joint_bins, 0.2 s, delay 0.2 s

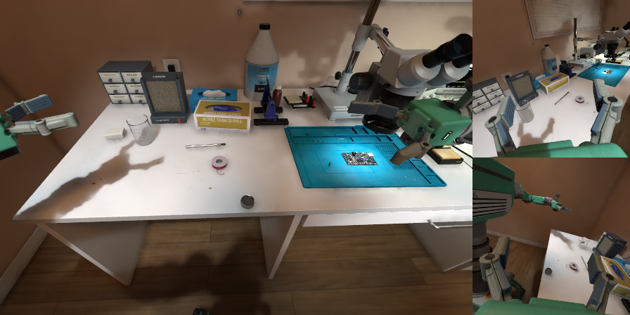R joints 131 54 31 109 27 -63 56, 421 -187 290, -19 98 -7, 98 19 4, 116. L joints 119 110 62 140 82 11 5, 427 380 292, 84 -53 -7, -53 -85 6, 116. Torso joints 231. Base. Camera 123 17 489, 72 6 -70, 9 -100 1

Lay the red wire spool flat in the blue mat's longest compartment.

128 127 128 129 129 129 128 255 126 128 129 127 135 127 121 255 128 128 126 128
